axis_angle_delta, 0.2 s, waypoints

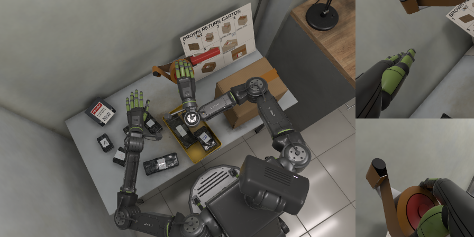R 613 -98 355, 78 -35 -52, 47 -23 85, 96, tips 15 -3 125, 21 111 120, 4 113 121, -12 110 119, -28 108 100. L 611 135 235, 40 -24 -89, -77 44 -46, 30, tips 56 -104 74, 26 -144 97, 4 -153 102, -18 -145 97, -40 -123 85. Base. Camera 136 163 1482, 27 -11 -96, -57 -82 -6

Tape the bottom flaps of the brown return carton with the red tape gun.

right position: -0.1 -0.1 0.1; rotation: -0.94 -0.33 0.09 0.2; gripper: 8.6; thumb: -0.2 3.1 0.1; index: -0.1 -1.3 0.4; middle: 0.1 -1.1 0.1; ring: 0.1 -0.7 0.2; little: 0.0 0.0 0.0
left position: -0.1 0.0 0.1; rotation: 0.77 -0.55 0.32 0.1; gripper: 3.0; thumb: 0.0 0.0 0.0; index: 0.0 0.0 0.0; middle: 0.0 0.0 0.0; ring: 0.0 0.0 0.0; little: 0.0 0.0 0.0
base: -4.6 -3.8 -2.9
